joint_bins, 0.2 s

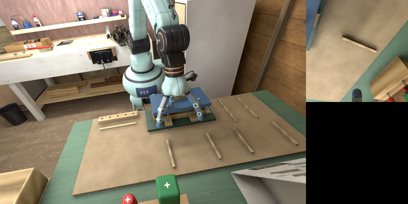R joints -10 23 95 -4 45 13, 536 87 157, 17 0 -99, 99 -1 17, 142, tips 0 -87 145, 71 41 146, -71 41 147. Torso joints 285. Base. Camera 918 -15 522, -79 4 -61, 14 98 -11

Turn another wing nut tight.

135 132 120 131 131 119 255 128 129 128 128 128 128 128 128 128 128 128 128 128
